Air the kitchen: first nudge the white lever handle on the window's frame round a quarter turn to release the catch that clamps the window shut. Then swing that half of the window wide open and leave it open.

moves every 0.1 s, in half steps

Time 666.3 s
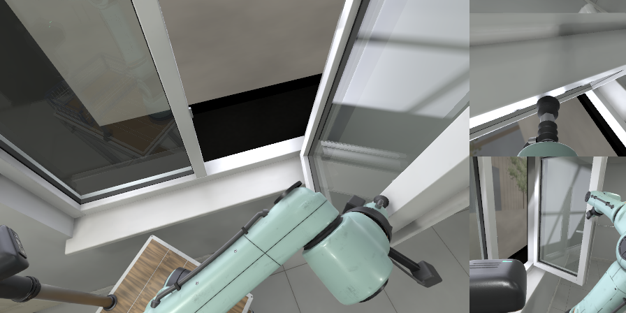C556 R563615295563550559479585451040e447616231

R528498494
R520498494
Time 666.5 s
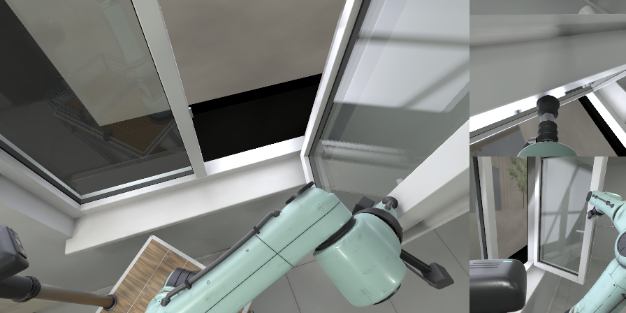C556 R566615295563550559479585451040e450615232

R513498497
hold
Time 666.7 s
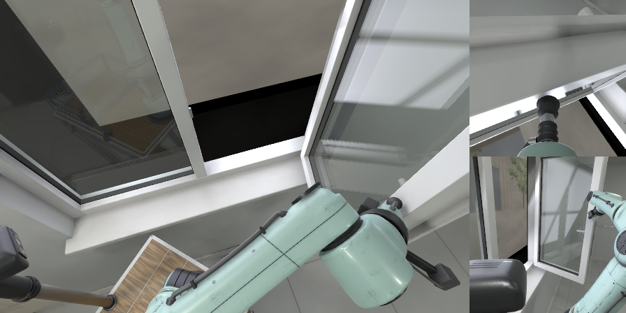C556 R568615294564550559479585451040e451615233

R500498500
hold
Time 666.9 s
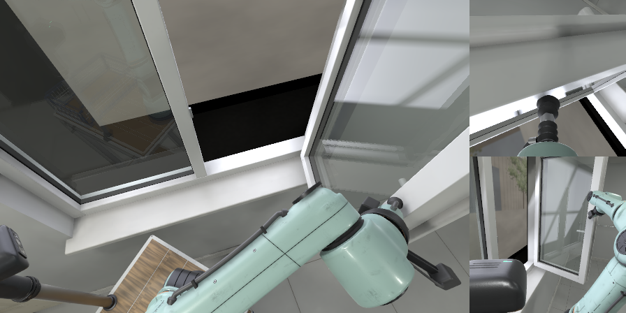C556 R568615294564550559479585451040e451615233

hold
R478490489
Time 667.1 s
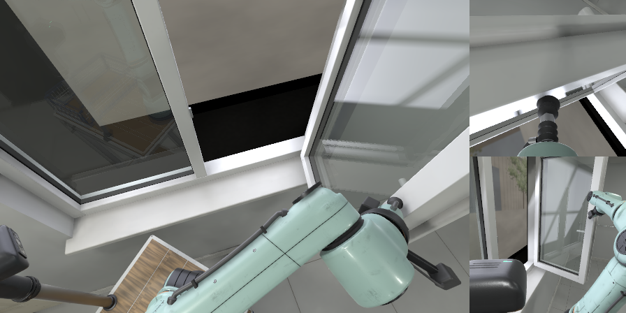C556 R567615294564550559479585451040e451615233

R456482478
R432472466
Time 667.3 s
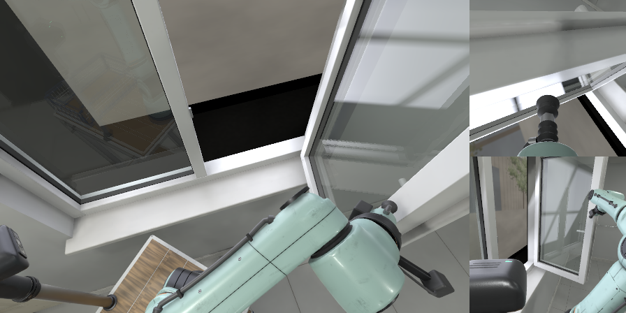C556 R562612291564550559479585451040e448616230

R417466461e438522465
R421468462
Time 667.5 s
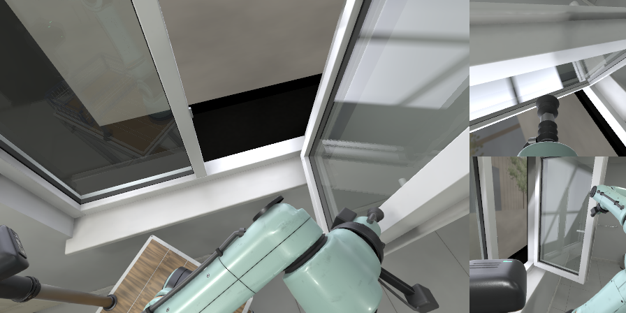C556 R552609287564550559479585451040e441619226

R437474471
R465484484
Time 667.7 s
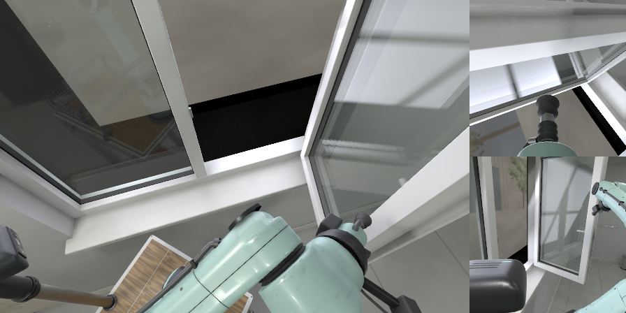C556 R547606284564550559479585451040e436621223

hold
hold
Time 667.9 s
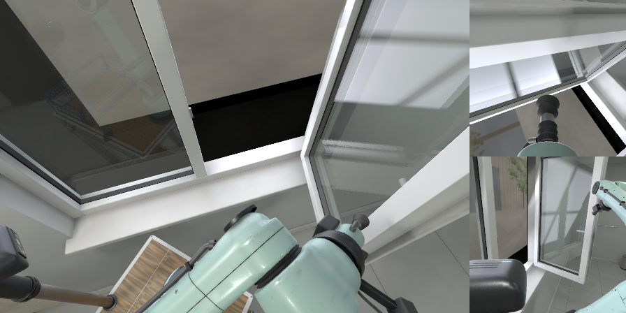C556 R546606284564550559479585451040e436621223

hold
hold
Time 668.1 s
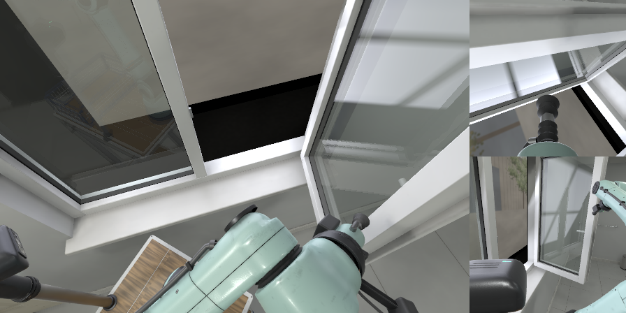C556 R546606284564550559479585451040e436621223

hold
hold
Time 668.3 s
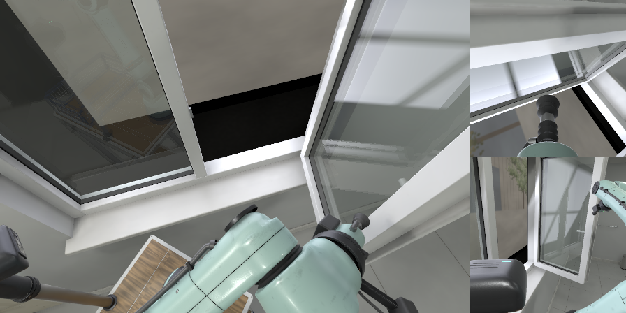C556 R546606284564550559479585451040e436621223

hold
hold
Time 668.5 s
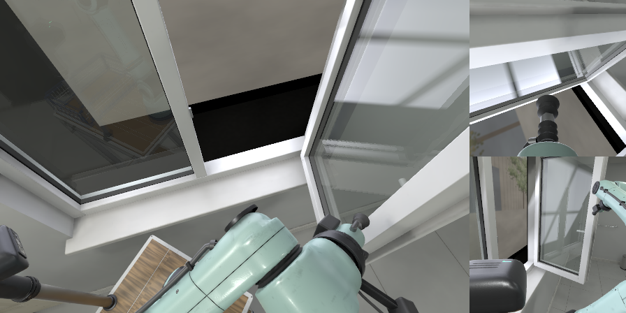C556 R546606284564550559479585451040e436621223

hold
hold
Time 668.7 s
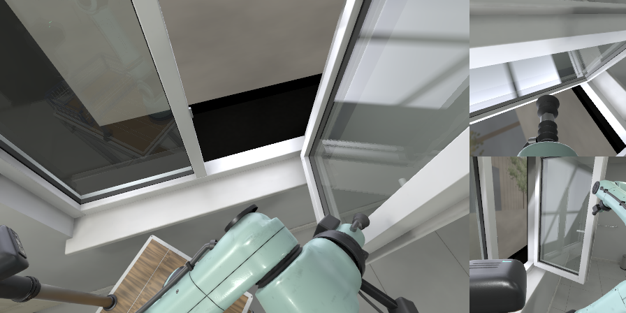C556 R546606284564550559479585451040e436621223

hold
hold
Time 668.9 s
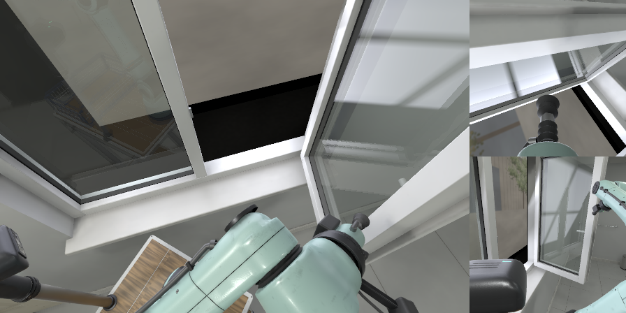C556 R546606284564550559479585451040e436621223

hold
hold
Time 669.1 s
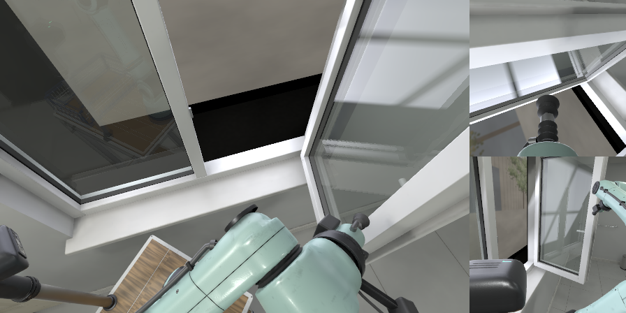C556 R546606284564550559479585451040e436621223

done
